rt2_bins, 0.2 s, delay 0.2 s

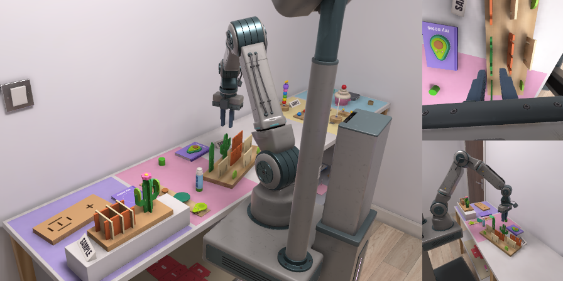R 437 -306 175, 0 1 -100, -98 -21 0, 22. Base. Camera -350 940 831, 51 -74 -45, -82 -58 2

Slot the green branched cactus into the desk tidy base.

0 128 128 127 128 128 126 205 128 128 128
